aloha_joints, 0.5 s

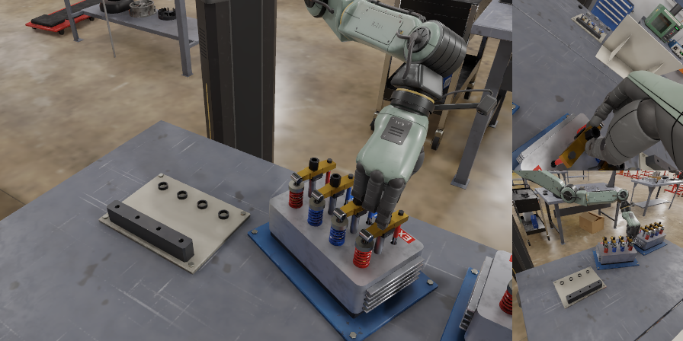R joints 10 55 42 -32 -76 57, 834 -238 199, 0 -3 -100, 41 -91 3, 9, tips 16 36 149, 25 75 150, 8 54 83, -13 51 74. Torso joints 758. Base. Camera 1205 -687 703, -69 39 -61, 50 87 -1
[0.182, 0.955, 0.741, -0.567, -1.320, 1.002, 0.08, 0.016, 0.036, 0.149, 0.025, 0.075, 0.150, 0.008, 0.054, 0.083, -0.013, 0.051, 0.074, 0.758, 0.000, 0.000, 0.000]

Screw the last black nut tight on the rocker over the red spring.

[0.182, 0.955, 0.741, -0.567, -1.320, 1.003, 0.00, 0.012, 0.052, 0.148, 0.030, 0.060, 0.148, 0.008, 0.054, 0.083, -0.013, 0.051, 0.074, 0.758, 0.000, 0.000, 0.000]
